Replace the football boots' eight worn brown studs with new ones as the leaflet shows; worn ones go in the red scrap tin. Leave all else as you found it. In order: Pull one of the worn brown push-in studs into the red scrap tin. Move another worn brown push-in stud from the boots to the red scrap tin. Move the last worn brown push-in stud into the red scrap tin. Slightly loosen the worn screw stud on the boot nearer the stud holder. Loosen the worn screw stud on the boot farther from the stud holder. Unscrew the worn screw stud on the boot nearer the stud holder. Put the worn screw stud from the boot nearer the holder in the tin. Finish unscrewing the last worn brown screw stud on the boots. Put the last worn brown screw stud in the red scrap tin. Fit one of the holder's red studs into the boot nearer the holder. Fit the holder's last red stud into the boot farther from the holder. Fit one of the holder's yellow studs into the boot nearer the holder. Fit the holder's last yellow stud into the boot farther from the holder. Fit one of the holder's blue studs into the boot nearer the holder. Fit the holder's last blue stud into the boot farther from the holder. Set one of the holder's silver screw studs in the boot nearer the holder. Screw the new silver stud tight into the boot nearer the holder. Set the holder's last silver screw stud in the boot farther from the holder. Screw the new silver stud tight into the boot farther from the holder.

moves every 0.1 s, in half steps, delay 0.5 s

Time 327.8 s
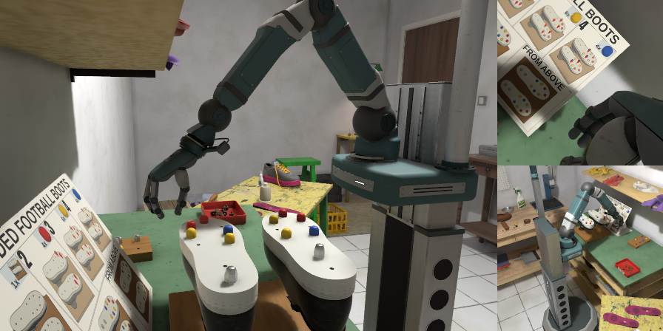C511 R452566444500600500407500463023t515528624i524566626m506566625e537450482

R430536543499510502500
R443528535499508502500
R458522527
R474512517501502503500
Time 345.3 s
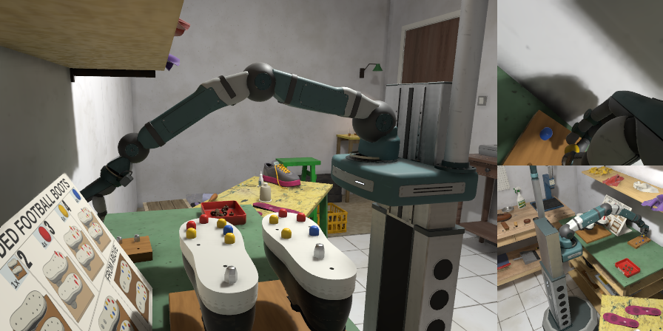C511 R401585464499600500402499482009t515533625i524557625m506558626e504493488

R594456454501488498500
R594456454501488498500
R594456454501486498500
R596458455501486498500
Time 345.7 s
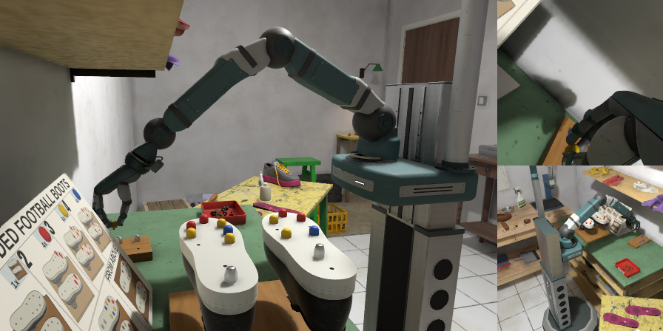C511 R420575455499600500403499475009t515533624i524557625m506558625e515472484

R598458455501486498500
R597458457501486498500
R599460458501484498500
R599460458500484500500
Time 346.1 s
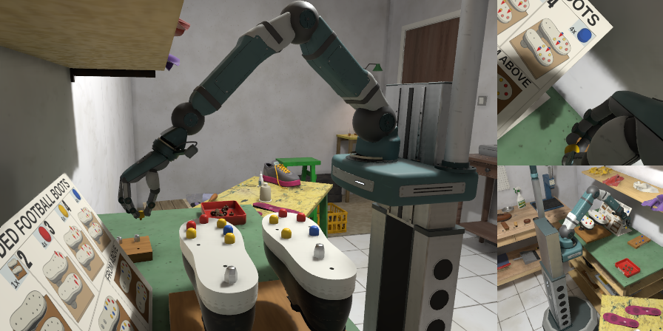C511 R439565446499600500406499466009t515533624i524556625m506558625e528458482

R600462460500484500500
R602462461501482498500
R602464461501482498500
R604464463501480498500
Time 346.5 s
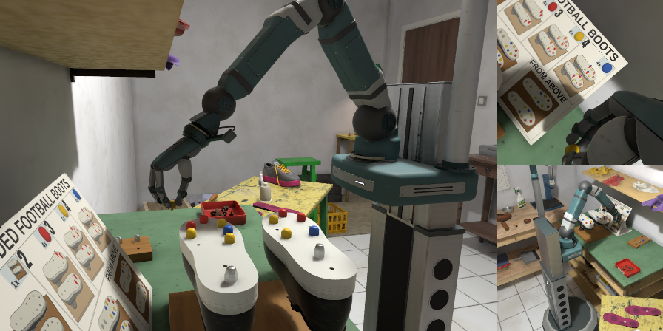C511 R459557438499600500410500457009t515533624i524556625m506558625e542447482

R606466464501480498500
R606470462501478498500
R607474460501476498500
R606480456501476498500
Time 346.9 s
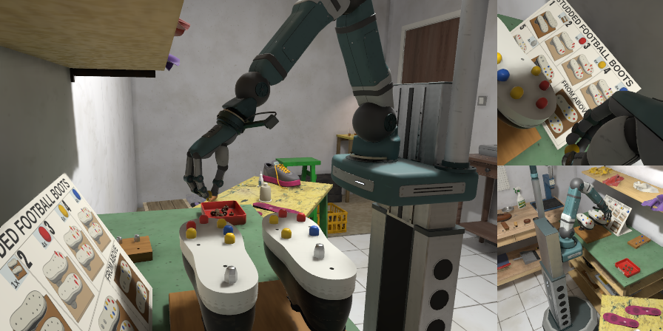C511 R480549430499600500416499446009t515533624i524556625m506558625e557439485

R606486449499474497500
R593498443499474497500
R573510439500476500500
R552518441501482498500
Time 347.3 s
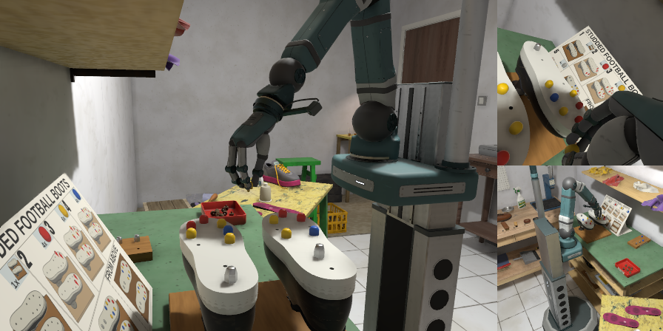C511 R501543424499600500425500434009t515533624i524556625m506558625e571435490

R533518449501488498500
R519514466498492499500t499509497i499497499m500495498
R510506482t499507498i500498499m500496498
hold
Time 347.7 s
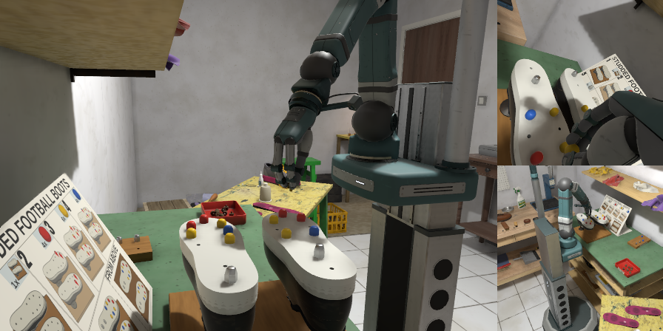C511 R520541414499600500438500421009t515533624i524556625m506558625e578433494

hold
hold
R501518498
R501536498
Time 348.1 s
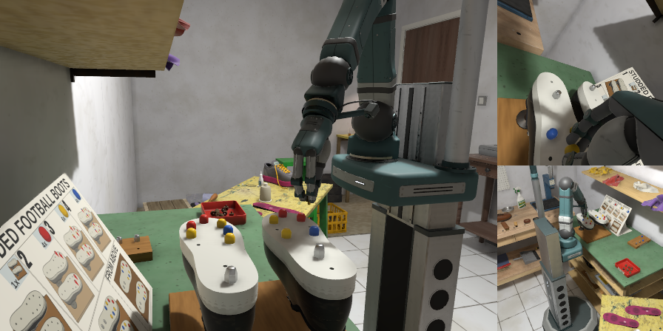C511 R525544406500600500445500416009t515533624i524557625m506558625e576434488

R501544498
R500538500
R500528500
R500518500500500500500
